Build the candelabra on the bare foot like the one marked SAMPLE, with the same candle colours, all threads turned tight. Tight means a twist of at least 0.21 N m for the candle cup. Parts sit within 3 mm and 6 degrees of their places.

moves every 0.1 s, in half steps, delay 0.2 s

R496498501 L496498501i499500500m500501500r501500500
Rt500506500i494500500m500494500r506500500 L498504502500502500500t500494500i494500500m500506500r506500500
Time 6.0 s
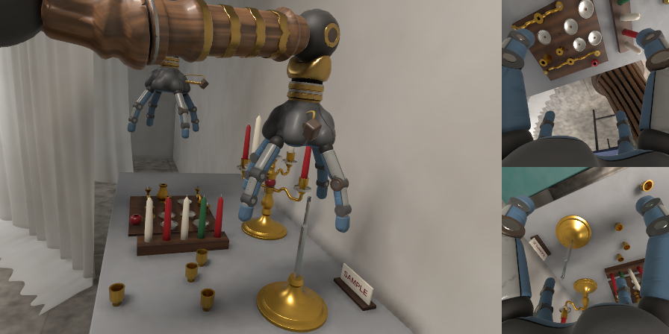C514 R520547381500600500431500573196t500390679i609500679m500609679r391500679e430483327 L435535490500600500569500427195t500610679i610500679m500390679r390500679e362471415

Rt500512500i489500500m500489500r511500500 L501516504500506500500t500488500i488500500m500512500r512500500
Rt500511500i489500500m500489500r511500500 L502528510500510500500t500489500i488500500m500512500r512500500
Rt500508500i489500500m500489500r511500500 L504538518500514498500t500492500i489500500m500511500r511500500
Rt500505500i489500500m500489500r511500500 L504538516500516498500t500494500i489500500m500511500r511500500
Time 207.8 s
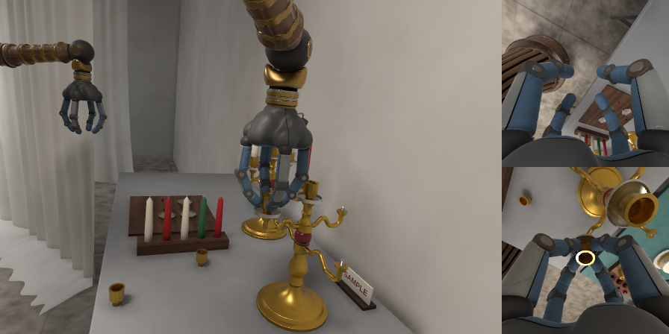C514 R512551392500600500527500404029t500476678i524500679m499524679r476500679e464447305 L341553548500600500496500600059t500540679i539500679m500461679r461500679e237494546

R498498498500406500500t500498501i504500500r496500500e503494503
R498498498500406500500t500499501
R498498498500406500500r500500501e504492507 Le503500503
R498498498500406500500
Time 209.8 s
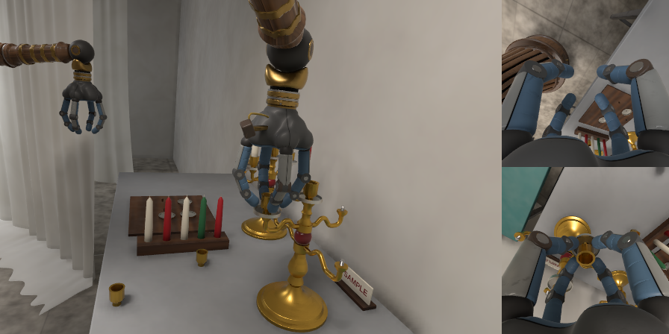C514 R512551391499600500480500598039t500471679i529499679m500530678r471500679e465441306 L341553547500600500496500600059t500540679i539500679m500461679r461500679e237493546

R498498498500502500500t500504500i496501500m500496500r506500499
R498498498500506500500
R498498500500510500500t500505500i495500500m500496501r506500500
R496498501500518500500t500504500i495500500m500496500r505500500
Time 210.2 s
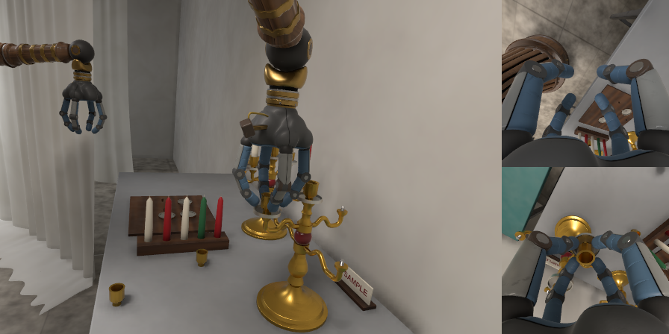C514 R512551391500600500480500598038t500472679i529500679m500529678r472500679e465441307 L341553548500600500496500600059t500540679i539500679m500461679r461500679e237493546

R496498501500546500500t500504500i495500500m500496500r505500500
R498498498500576500500t500499500i495500500m500495500r501500500e503508503
R498500498500590500500t500499500i500500499m500495500r500499499
R498500500500592500500t500505497i493500496m500495497r508499496e503506503
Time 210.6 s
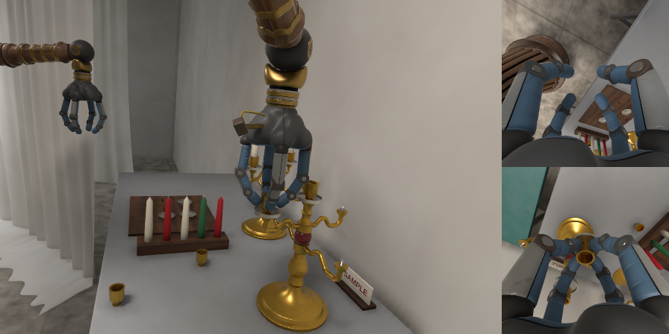C514 R512551392500600500500500600028t500477679i523500679m500524679r477501680e465442306 L341553548500600500496500600059t500540679i539500679m500461679r461500679e237493546

R498500498500592500500t500512495i485501492m500487492r517499492
R498498498500592500500t500516492i478501488m499480488r524499487e500504500
R496496501500592500500t500516492i477501488m499479488r524499487
R496496501500592498500i478500488r523499487e503504503
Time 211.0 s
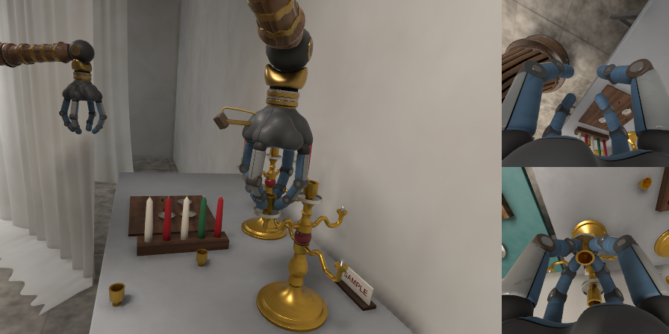C514 R512551392500600500564500576025t500477679i522499679m501522678r478501679e465443306 L341553548500600500496500600059t500540679i539500679m500461679r461500679e237493546

R498496500500592498500
R498496500500592500500e503508503
R498496500500592500500e500506500
R498496500500592500500
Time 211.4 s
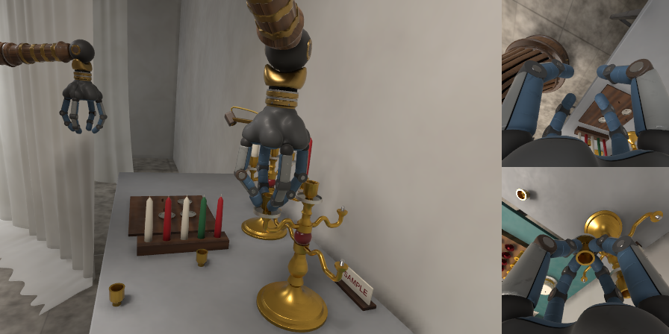C514 R511551392500600500599500516024t500478678i521500678m500522678r478501679e464444306 L341553548500600500496500600059t500540679i539500679m500461679r461500679e237493546

R496496501500592500500e500508498
R498496500500580498500
R498496500500544498500
hold
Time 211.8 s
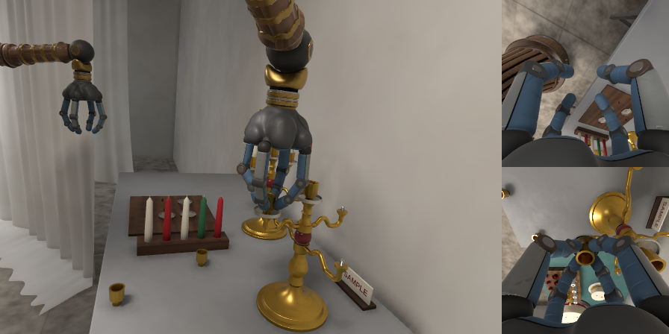C514 R511551392499600500585500447024t500479678i522499679m501522678r478502679e464446305 L341553548500600500496500600059t500540679i539500679m500461679r461500679e237493546

Ri478503488m496480488r523496487
hold
R498496500500514500500e503496505
R498496500500550500500i478504488r523495487
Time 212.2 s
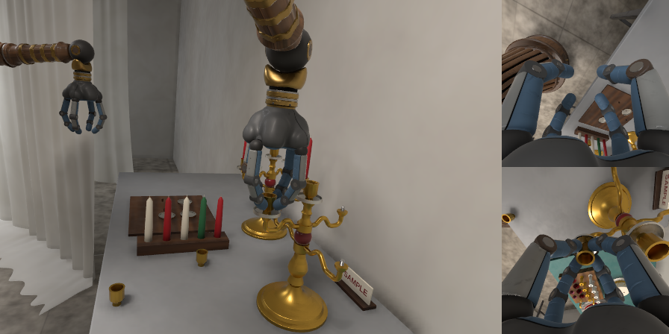C514 R511551392500600500573500432024t500478678i522498679m502522678r479503679e464447305 L341553547500600500496500600059t500540679i539500679m500461679r461500679e237493546

R498496500500574500500e502506502
R496496499500552500500i479507488m493480489r524491487
R496496499500520498500i480509488m491480489r524489487
Ri479511488m490480489r523487487
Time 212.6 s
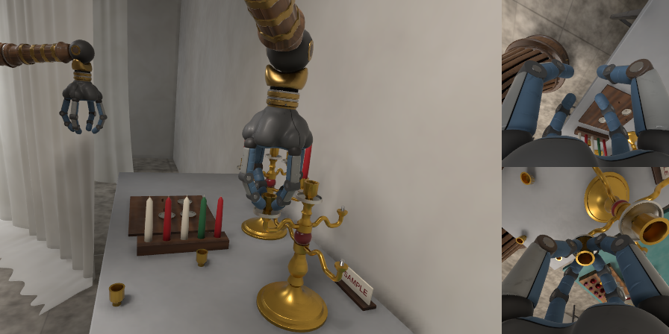C514 R512551392499600500544500410023t500479678i521495678m505522678r478507679e464447305 L341553548500600500496500600059t500540679i539500679m500461679r461500679e237493546

hold
Ri479510488r523486486
hold
R496496501r523485486
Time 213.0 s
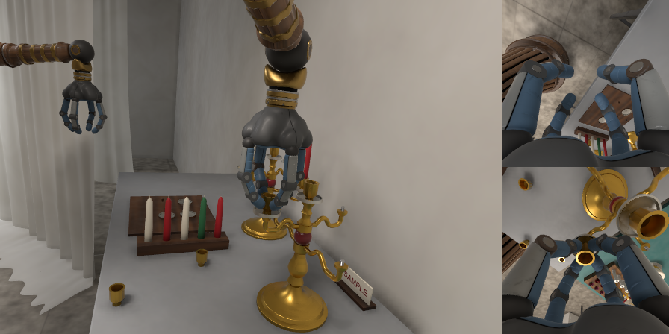C514 R512551392500600500541500409024t500479678i521498678m502522678r479506679e464447305 L341553547500600500496500600059t500540679i539500679m500461679r461500679e237493546

R494494501
hold
Ri479508488r523494486
hold
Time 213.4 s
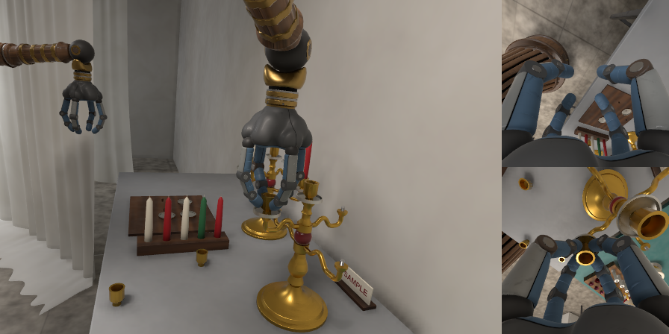C514 R511551392500600499541500409024t500479678i521500679m502522678r479499679e464447305 L341553547500600500496500600059t500540679i539500679m500461679r461500679e237493546

Rm493480488r524496486
R496494499500522500500
R496494499502562500500e500504500
R496494499502574500500
R496494499500544500500
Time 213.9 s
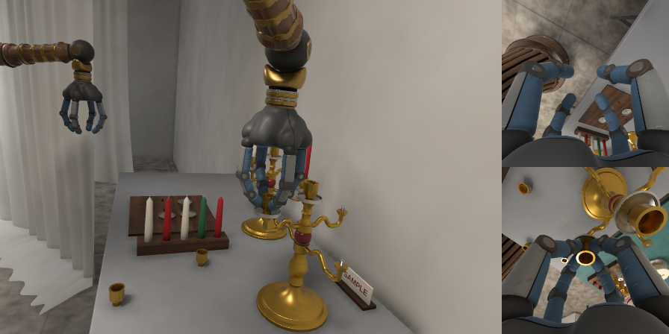C514 R511551392500600500529500404024t500479678i521500679m502522678r479500679e464447305 L341553547500600500496500600059t500540679i539500679m500461679r461500679e237493546

Rt501514492m491480489
hold
hold
R496496499500500500500t500509495i487504493m496488494r515496492
R496496499500496500500t500502499i498501499m499498499r503499499
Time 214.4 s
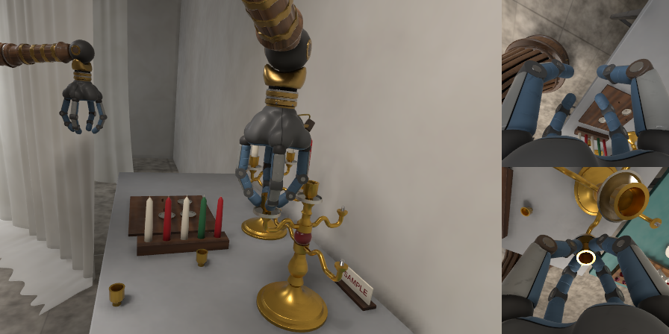C514 R511551392500600500503500400024t500479678i522499679m503522678r479502679e464448304 L341553548500600500496500600059t500540679i539500679m500461679r461500679e237493546

R496496499500486500500t500499500i501500500m500501500r499500500
R498496498500470500500t500499500i501500500m499501500r498500500e505492505
R498496498500444500500t500498500i501500500m499501500r498500500
R498498500500420500500t500498499i501500499m500502499r497500499
